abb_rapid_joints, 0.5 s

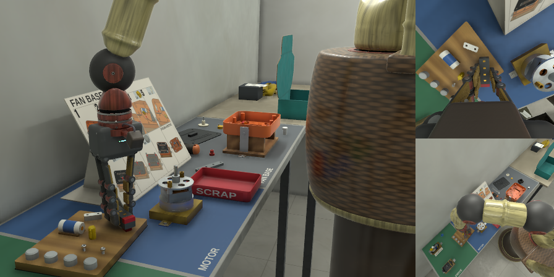R joints -45 52 23 84 0 20 65, 454 420 49, 0 1 -100, -35 -94 -1, 23. Torso joints 413. Base. Camera -88 995 414, 49 -83 -27, -86 -51 0
MoveAbsJ [-44.7,51.6,23.1,84.5,0.2,20.1,64.8], vmax, fine, tool0;
g_MoveTo 23.0;
Set_torso [413.1];
Set_base [0.0,0.0,0.0];

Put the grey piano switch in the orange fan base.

MoveAbsJ [-44.2,44.8,22.9,89.0,0.2,22.5,67.8], vmax, fine, tool0;
g_MoveTo 13.2;
